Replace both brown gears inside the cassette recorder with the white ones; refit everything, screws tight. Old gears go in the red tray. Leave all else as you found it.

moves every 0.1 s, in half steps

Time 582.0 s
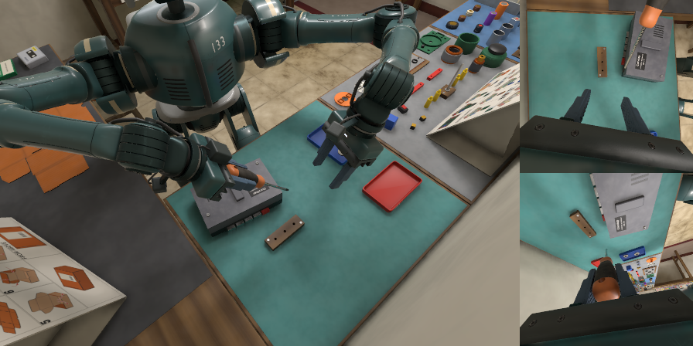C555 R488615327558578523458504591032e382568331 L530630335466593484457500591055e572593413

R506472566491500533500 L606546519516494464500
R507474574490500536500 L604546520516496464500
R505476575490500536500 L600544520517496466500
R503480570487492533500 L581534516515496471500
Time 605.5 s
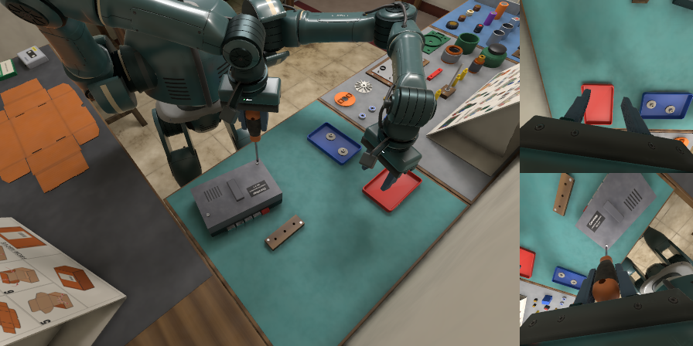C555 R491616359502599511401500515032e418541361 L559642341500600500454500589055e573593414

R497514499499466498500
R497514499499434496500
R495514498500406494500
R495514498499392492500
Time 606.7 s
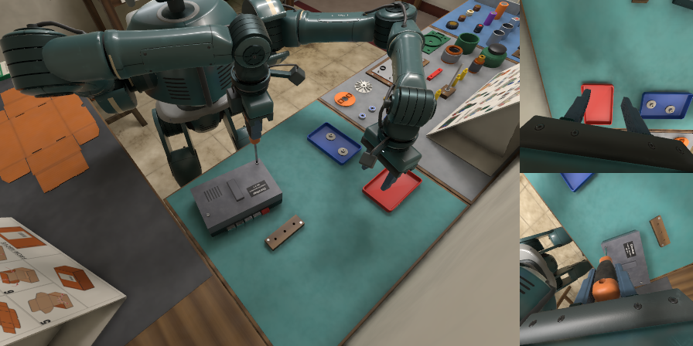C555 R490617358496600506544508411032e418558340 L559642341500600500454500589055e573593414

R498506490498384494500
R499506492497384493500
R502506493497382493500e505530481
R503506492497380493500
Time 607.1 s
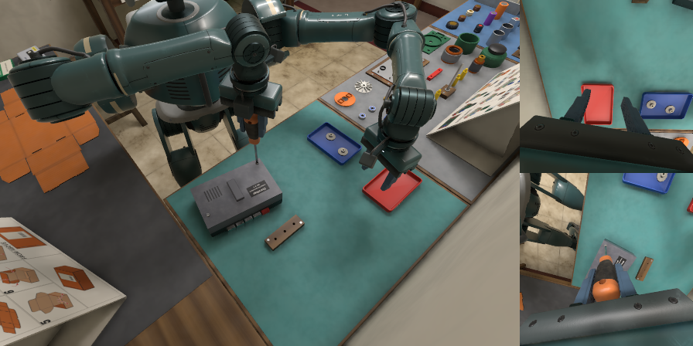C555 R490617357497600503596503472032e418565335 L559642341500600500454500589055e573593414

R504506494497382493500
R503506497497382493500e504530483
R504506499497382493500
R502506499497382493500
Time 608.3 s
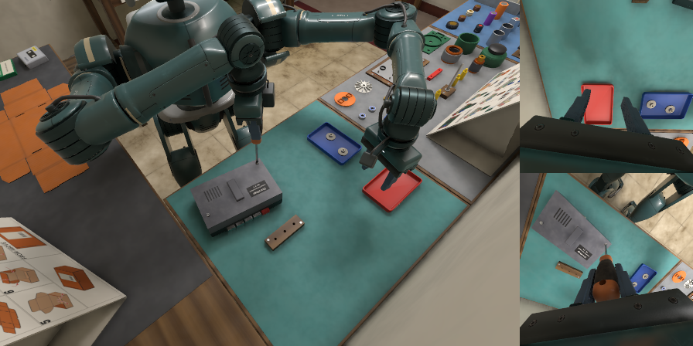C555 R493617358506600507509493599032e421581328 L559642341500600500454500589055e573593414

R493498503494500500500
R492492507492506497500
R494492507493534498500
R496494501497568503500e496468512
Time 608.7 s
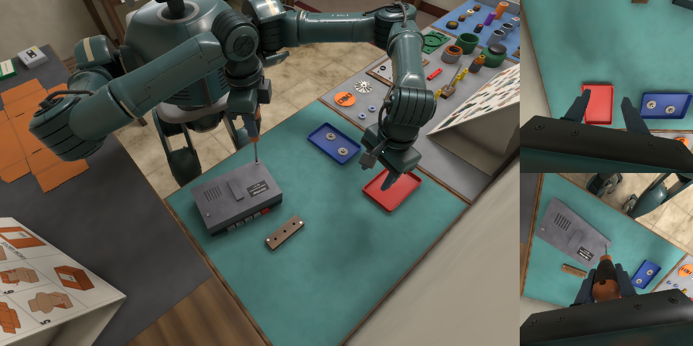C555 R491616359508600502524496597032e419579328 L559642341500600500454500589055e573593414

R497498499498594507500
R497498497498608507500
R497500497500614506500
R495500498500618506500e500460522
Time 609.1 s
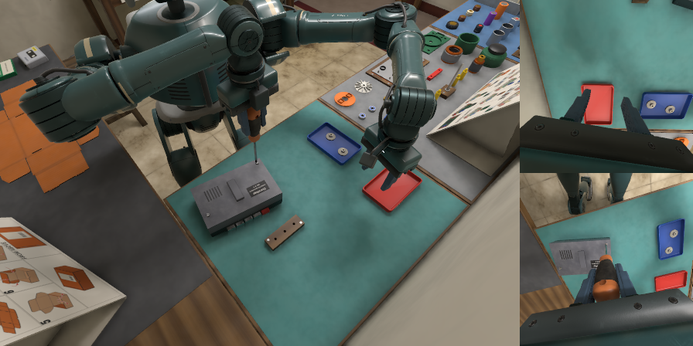C555 R491616359502600497585499552032e419572332 L559642341500600500454500589055e573593414

R496500500498616507500
R494498502498616507500
R494500502498616507500
R494500502500618506500e502468523
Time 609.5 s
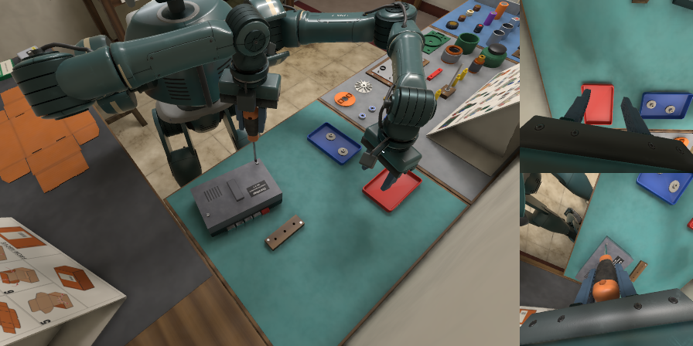C555 R489616359495600497596504472032e420565336 L559642341500600500454500589055e573593414

R495500504500616506500
R496498506499616509500
R498500505499614509500e501470525
R500498504498614507500
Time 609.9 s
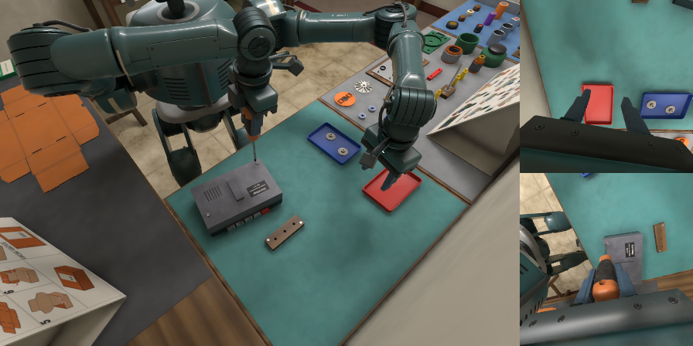C555 R489616359490599503543507410032e420558341 L559642341500600500454500589055e573593414

R498498507498616507500
R500500506499618509500
R502500506499616509500e494470528
R502500506499616509500
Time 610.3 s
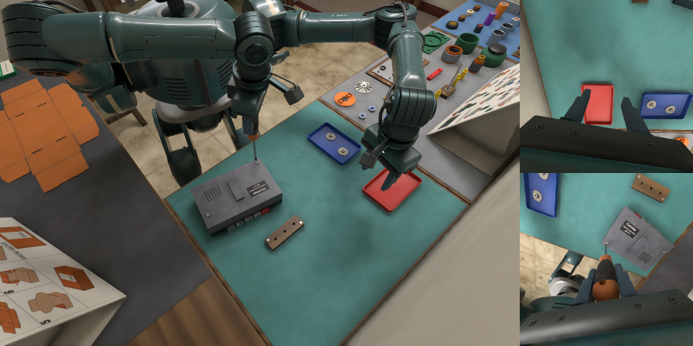C555 R489615361491599511462507408032e419553346 L559642341500600500454500589055e573593414

R503498507499618509500
R504500505499616509500
R506500504497616510500e493464543
R505500502497614510500
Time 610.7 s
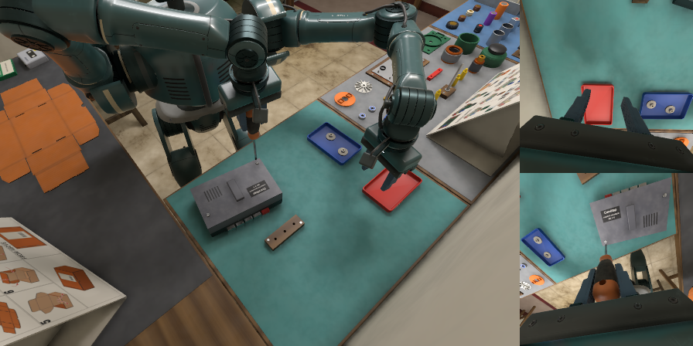C555 R490615361497599515406503466032e417546353 L559642341500600500454500589055e573593414

R507500502498606507500
R504500500498588507500
R502500499500552504500
hold
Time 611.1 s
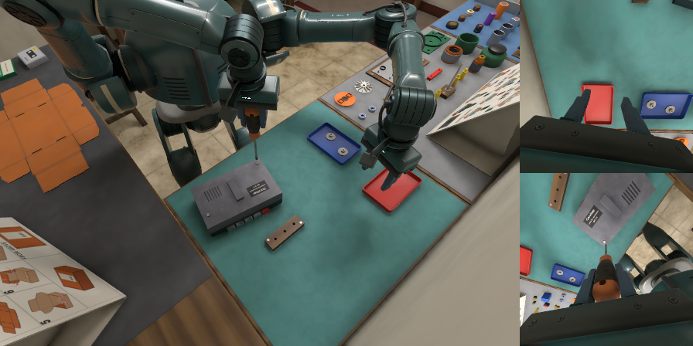C555 R491615361502599514402500518032e417541361 L559642341500600500454500589055e573593414

hold
R500500500500500500500
hold
R500500500
R502500493
R501500487
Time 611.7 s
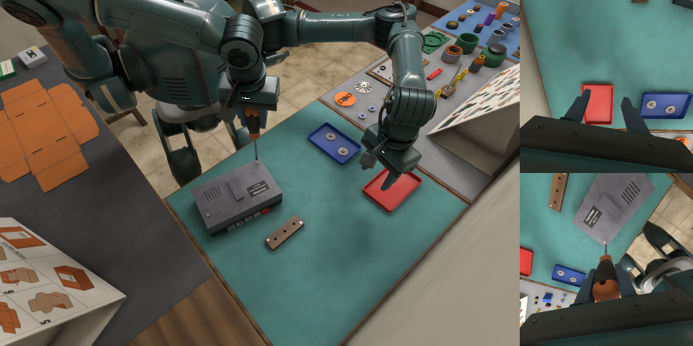C555 R491615361502599514402500518032e417541361 L559642341500600500454500589055e573593414

R500508489
R500514496500496500500
R498512501499468498500e506510489
R496510500500434496500e505518474
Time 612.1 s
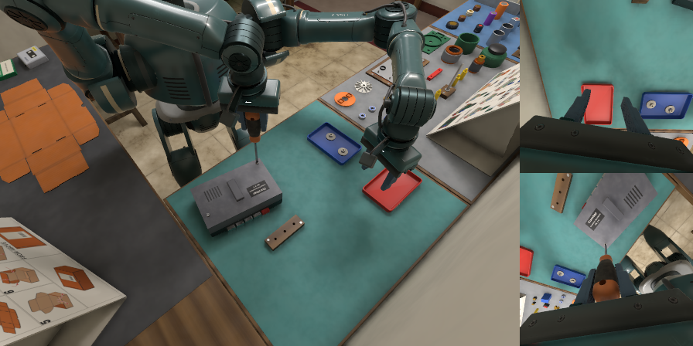C555 R491616360501599514400500510032e417542359 L559642341500600500454500589055e573593414

R495510498502406493500e502528461
R493510498502390493500e506534455
R494510496502384493500e507534457
R494510496502380493500e508534460
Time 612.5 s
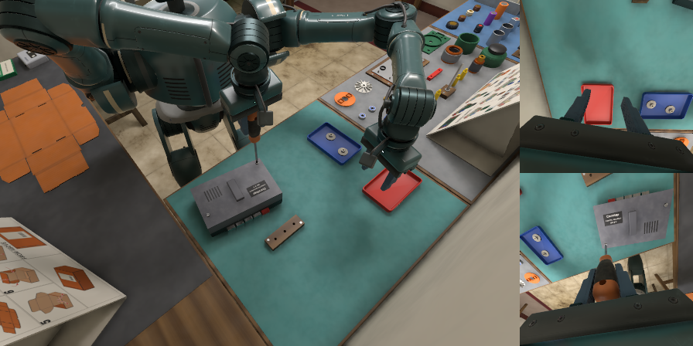C555 R490616359495599513419504441032e418548351 L559642341500600500454500589055e573593414

R493510494502380493500e507534463
R493508494500382494500e507534467
R495508491500382494500e506532472
R496508491500382494500e507530474
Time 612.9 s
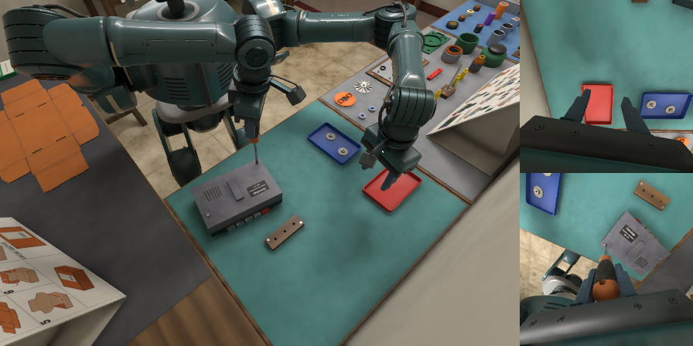C555 R489616359491599508491507401032e419555344 L559642341500600500454500589055e573593414

R496508491498382494500e506528476
R498508490498380494500e504528477
R500508489498382494500e504530477
R501508491498382494500e502530478
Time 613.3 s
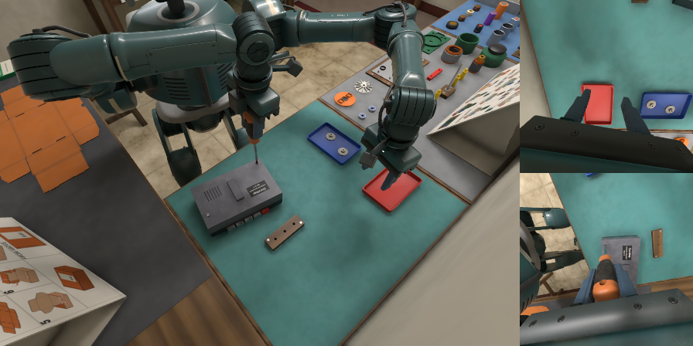C555 R490616357492600502568507427032e420561339 L559642341500600500454500589055e573593414

R503508492497382493500e500528478
R504508494497382493500e498528479
R505508496497382493500
R505508496497382493500
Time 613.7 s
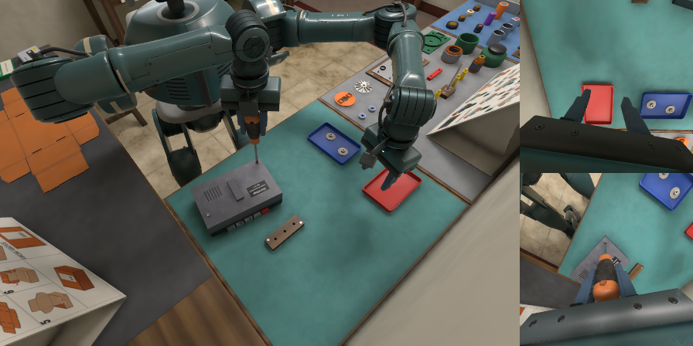C555 R491617357499600497600501501032e419566335 L559642341500600500454500589055e573593414

R504506499498382494500
R504506500500382494500e497534480
R503506501500382494500
R501506502498384494500
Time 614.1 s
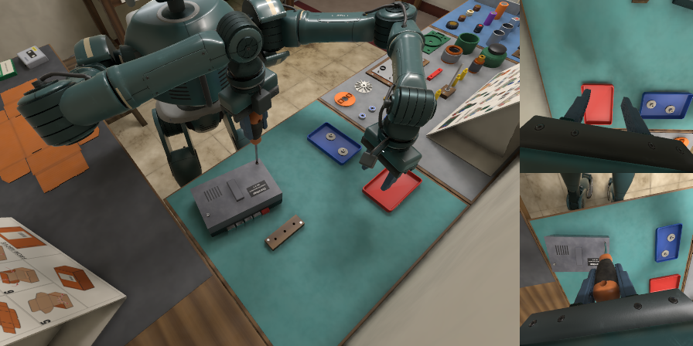C555 R492617357507600500566496575032e418574330 L559642341500600500454500589055e573593414

R499506503497394497500
R498508501497410499500
R497508497496446501500
hold
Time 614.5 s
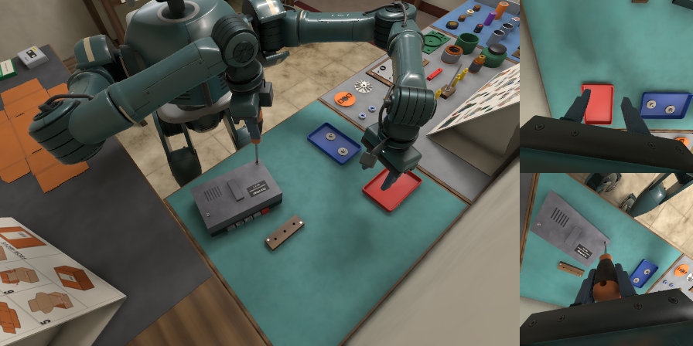C555 R493616358510599506512493599032e419580327 L559642341500600500454500589055e573593414

hold
hold
R494500502494498500500
R494494507492504497500
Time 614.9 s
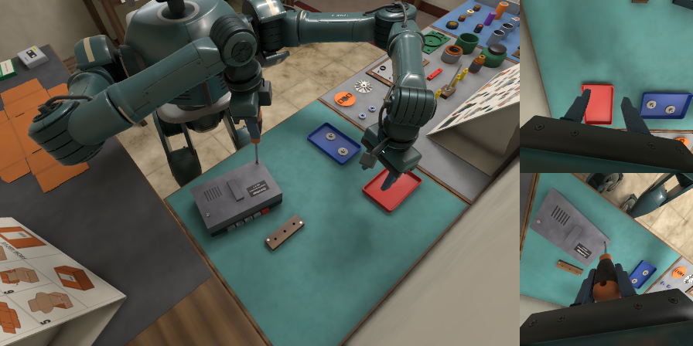C555 R492616359511599504511494599032e418581327 L559642341500600500454500589055e573593414

R496492506494534500500e495474508
R497494499497568503500e498462516
R497498497498594507500
R494500496498610507500
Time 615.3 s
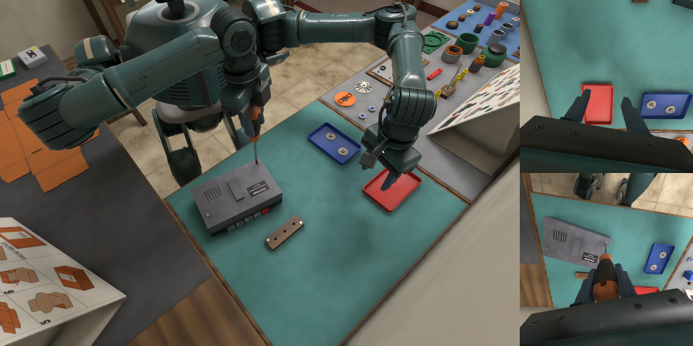C555 R491616359508600496558498581032e418574330 L559642341500600500454500589055e573593414

R495500498498616507500
R496500500500616506500e509460524
R496500500500616506500
R494500500498616507500
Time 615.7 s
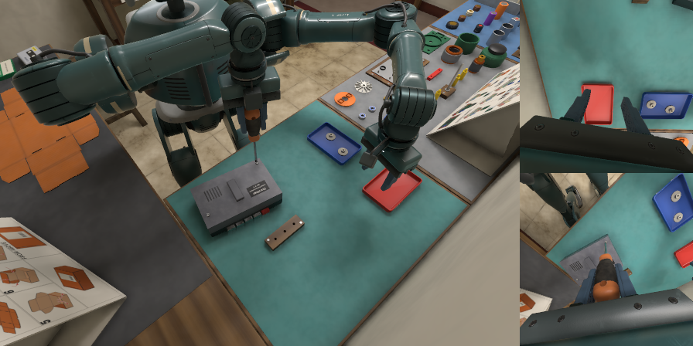C555 R490616358499600492599502511032e419566335 L559642341500600500454500589055e573593414

R493500503498616507500
R493498503498616507500e506468528
R495498504498618507500e506468528
R496498506498616507500
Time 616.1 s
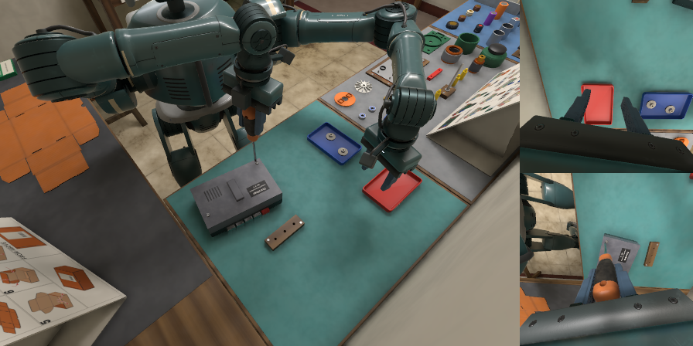C555 R489615359489599496575506434032e421560340 L559642341500600500454500589055e573593414

R496500506498616507500
R497500508498616507500e500476523
R500500506498616507500
R501500508498616507500
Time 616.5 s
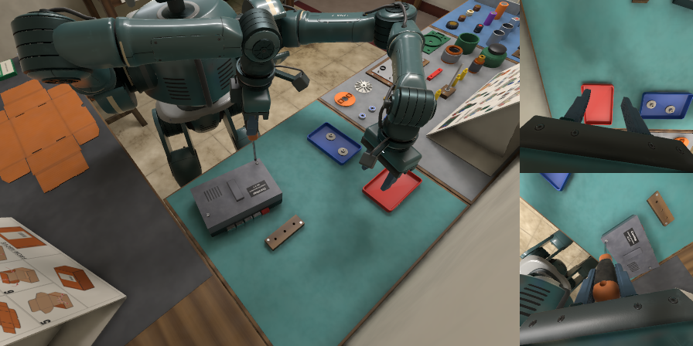C555 R489616360486599507501507400032e421555345 L559642341500600500454500589055e573593414

R503500507499618509500e491474523
R503498507499616509500e489470528
R505498507498614507500e487470528
R504500505498616507500e485470529
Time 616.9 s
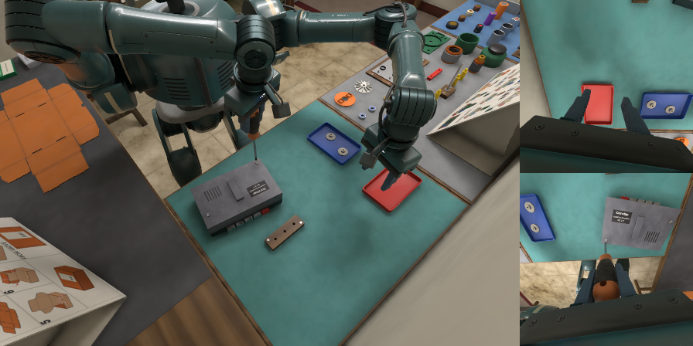C555 R489615361492598516426505433032e420550350 L559642341500600500454500589055e573593414

R506500504499616509500
R506500504499614509500
R507500502499602509500
R504500500498586507500e494472541
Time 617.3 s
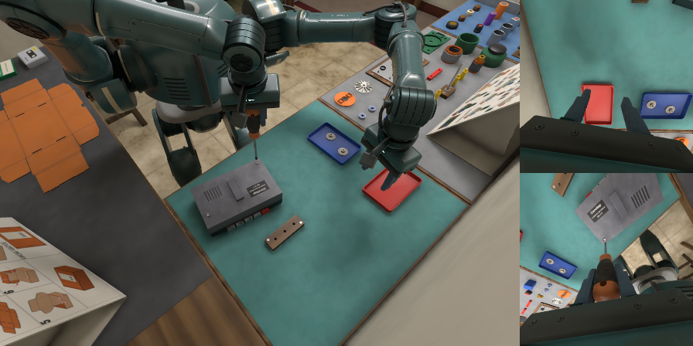C555 R491615362501598519400500504032e417544357 L559642341500600500454500589055e573593414

R504500499500554504500
hold
R500500500500504500500
hold
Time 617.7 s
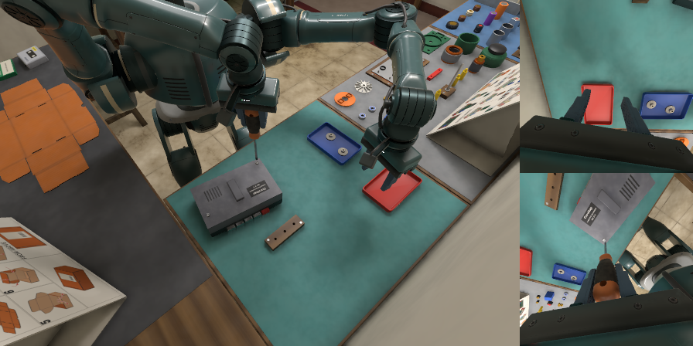C555 R491616362503598518402500520032e417541361 L559642341500600500454500589055e573593414

R500498500
hold
R501500491
R501502487
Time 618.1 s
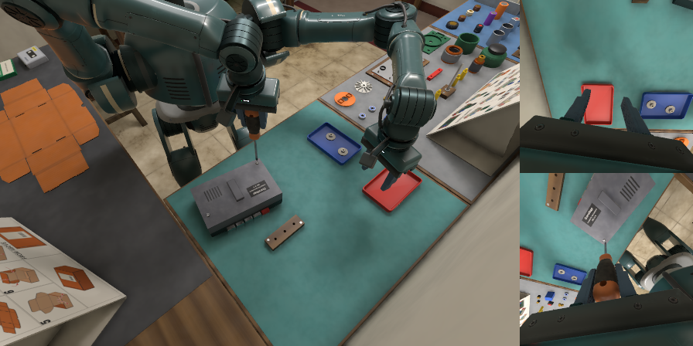C555 R491615361503598518402500520032e417541360 L559642341500600500454500589055e573593414

R500508489
R500516494497494499500
R497514497497466497500
R495510498498434494500
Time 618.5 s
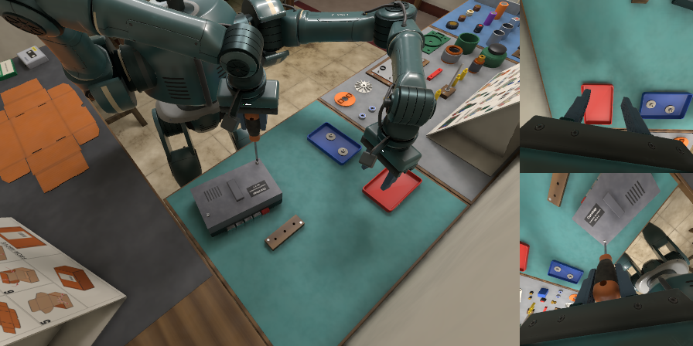C555 R491616360502598519400501505032e417543358 L559642341500600500454500589055e573593414

R494510496498408494500
R494510496499390492500e514530465
R494510496499384492500e514530469
R494510496499384492500e513530472
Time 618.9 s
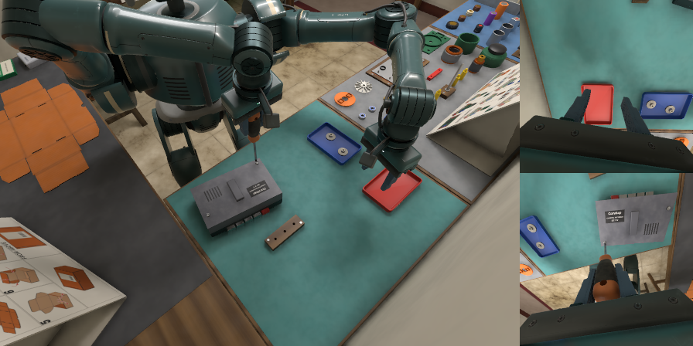C555 R490616359492598516425505434032e419549350 L559642341500600500454500589055e573593414

R493510494499384492500e513532472
R495510491501382491500e511530472
R496510491502382493500e510528475
R496510491500380494500e509526477
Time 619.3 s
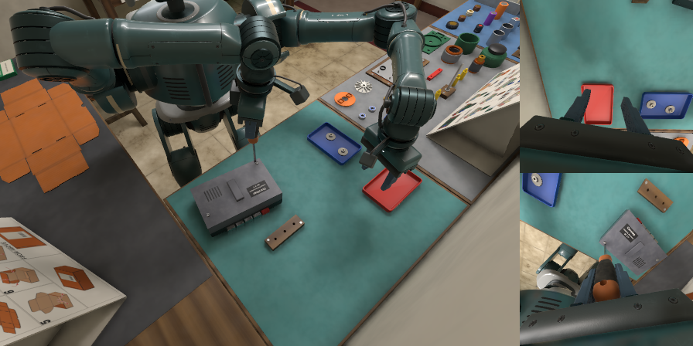C555 R489616358487599508498508400032e421555345 L559642341500600500454500589055e573593414

R499510492498382494500e505524479
R498510490498380494500e503526480
R500510489498382494500e500526478
R501510491498384494500e496526478
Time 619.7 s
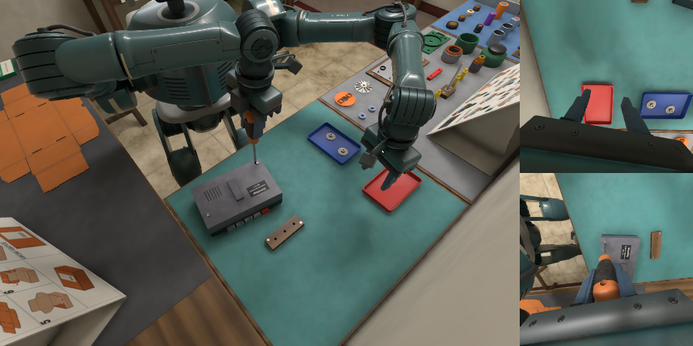C555 R489616357490599498573506432032e421560341 L559642341500600500454500589055e573593414

R503510492498382494500e496526478
R505510492497380493500e493528477
R507504495499382492500e491528476
R506504500499384492500e488532475
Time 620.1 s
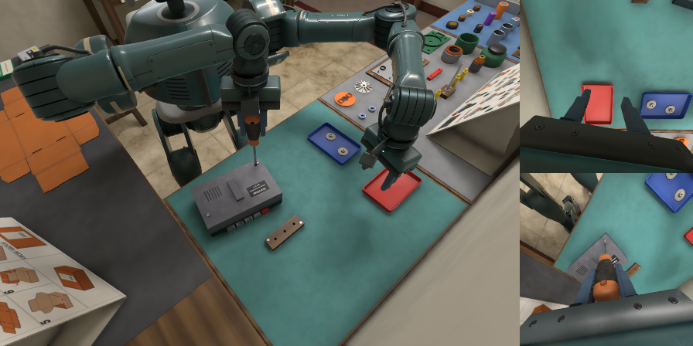C555 R490617356499600493600502509032e420565336 L559642341500600500454500589055e573593414

R506504500499382492500
R507504502499382492500
R507504502501382491500e488538475
R508504503501386491500
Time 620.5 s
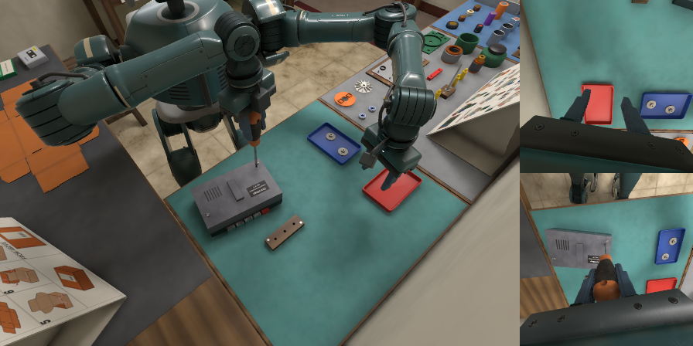C555 R491617357508600496560498580031e418573331 L559642341500600500454500589055e573593414

R506504504501396491500
R504504505502414493500
R503504503502448495500
hold
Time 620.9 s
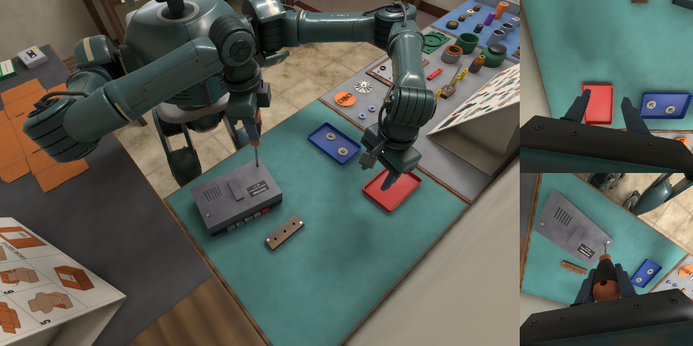C555 R492617357511599502514497599031e417579328 L559642341500600500454500589055e573593414

R503504501501496497500
hold
hold
R503490501
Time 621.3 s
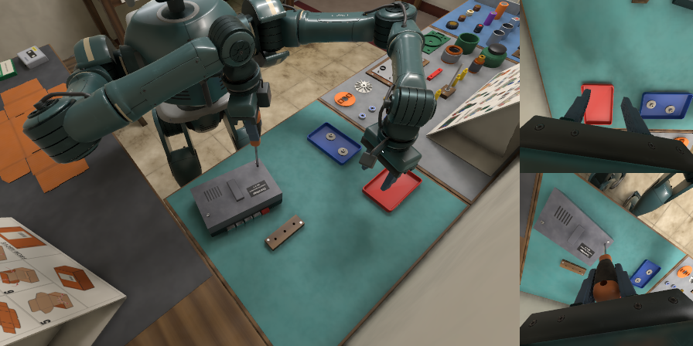C555 R492617357511599502513497599031e417579328 L559642341500600500454500589055e573593414

R501474502
R498466505
R497468508500502500500
R494482513501506502500
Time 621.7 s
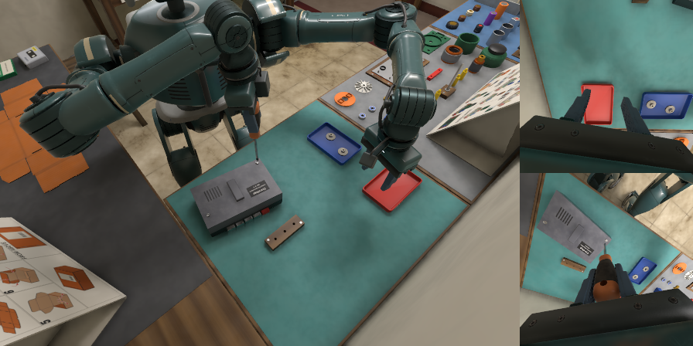C555 R492611359512599502514496599031e417577329 L559642341500600500454500589055e573593414

R492494514503512503500
R495500510501530504500e498482507
R499498503501552504500e498474511
R499498498500580504500
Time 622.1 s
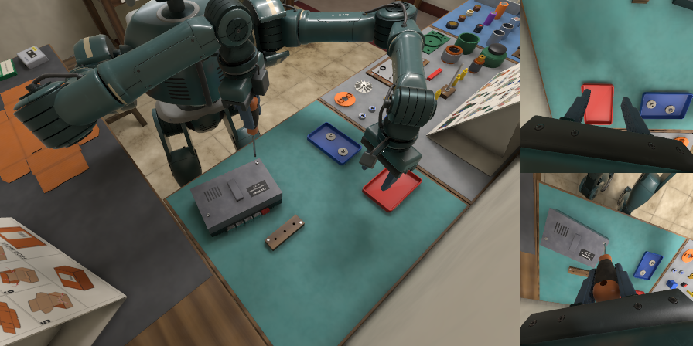C555 R491610360510599500540496591031e417573330 L559642341500600500454500589055e573593414

R497500497500602506500
R497500499498612507500
R497500499498612507500e507458529
R498500501500612506500
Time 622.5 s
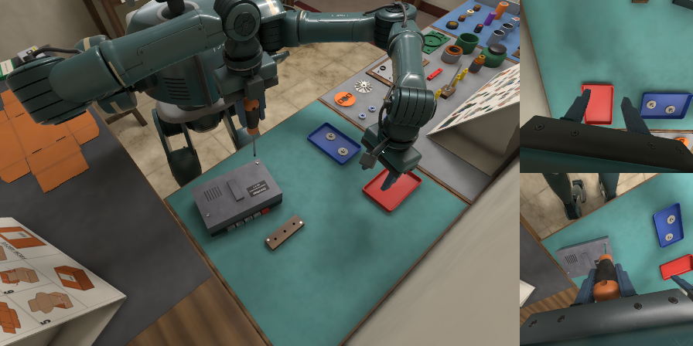C555 R490611360503600494593499536031e418566335 L559642341500600500454500589055e573593414

R496500500500614506500
R496500501498614507500e510464531
R496500501498614507500
R499498503498614507500
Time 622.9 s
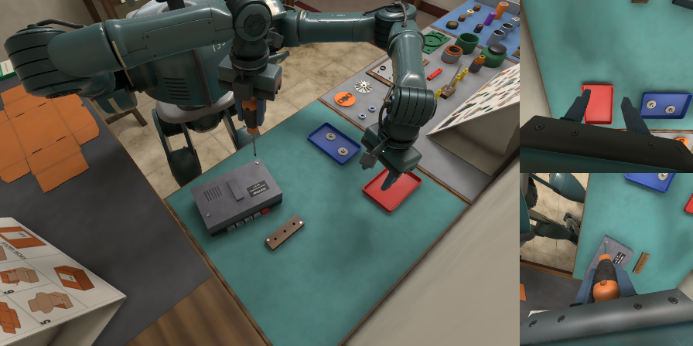C555 R489611360494600495590503456031e420558341 L559642341500600500454500589055e573593414

R499500503498612507500e508474527
R497498503498614507500
R497498503498614507500
R499500503498614507500e500476528
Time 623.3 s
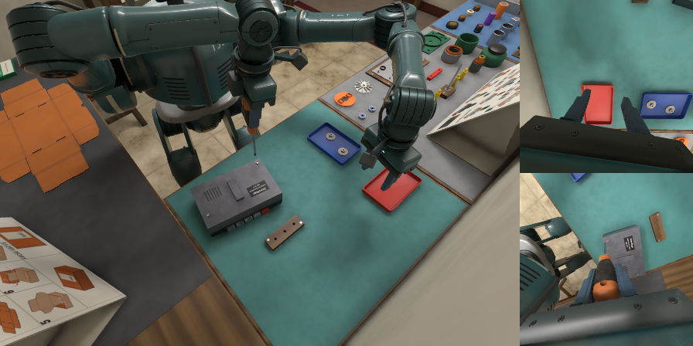C555 R489611360488599502529506405031e421553346 L559642341500600500454500589055e573593414

R501500504498614507500
R500498506498614507500
R500500504498612507500e493474526
R501500504498614507500
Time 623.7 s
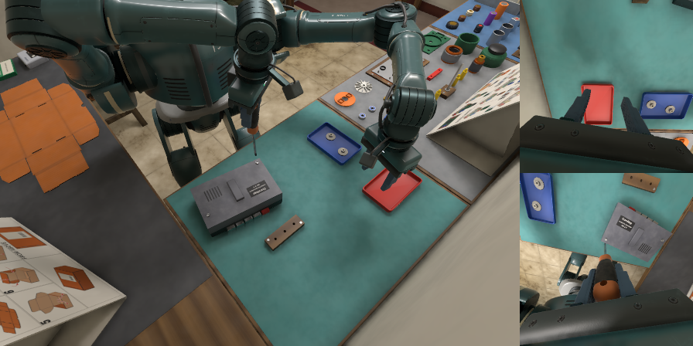C555 R489611361489599511450504413031e420548352 L559642341500600500454500589055e573593414

R503500503498610507500
R503500503500592506500
R501500502500570506500e494482524
R501500502500540504500
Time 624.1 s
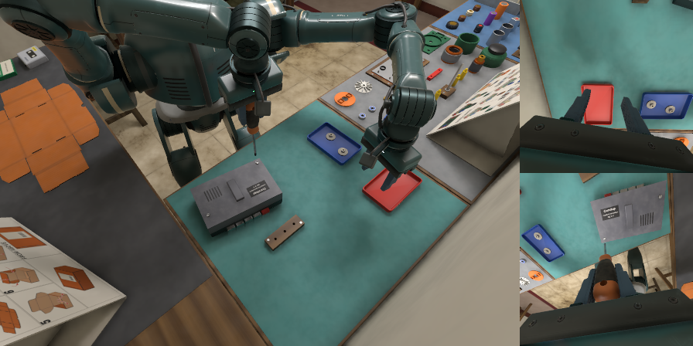C555 R490611361494599516409502458031e418544357 L559642341500600500454500589055e573593414

hold
hold
hold
R502508493500502500500
R503518486500506500500
